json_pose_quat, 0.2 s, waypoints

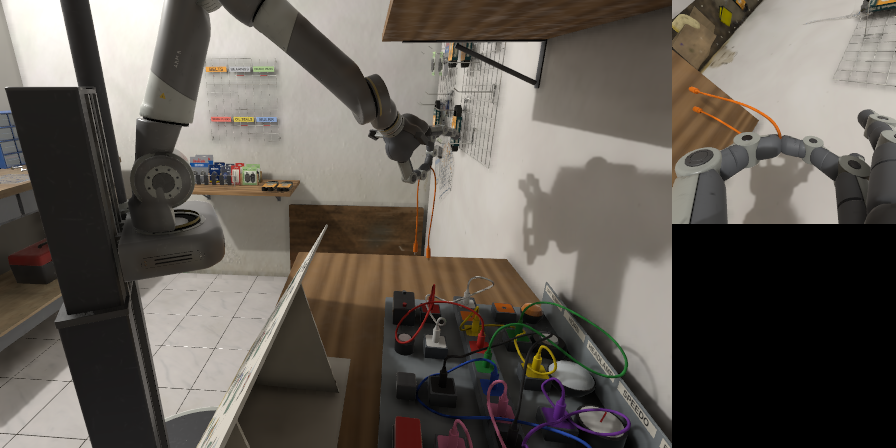R 690 -72 1146, 77 23 -59, 56 18 81, 0, tips 0 -14 158, 30 95 176, 0 4 161, -30 95 176. Base. Camera 87 -882 1336, 37 87 -34, 92 -39 0
{"arm": {"position": [0.690, -0.072, 1.146], "rotation": [0.273, 0.528, 0.719, 0.360], "gripper": 0.000, "thumb": [0.000, -0.014, 0.158], "index": [0.030, 0.095, 0.176], "middle": [0.000, 0.004, 0.161], "ring": [-0.030, 0.095, 0.176]}, "base": [0.000, 0.000, 0.000]}

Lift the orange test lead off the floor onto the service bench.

{"arm": {"thumb": [0.000, -0.007, 0.154], "middle": [0.000, -0.009, 0.153]}}
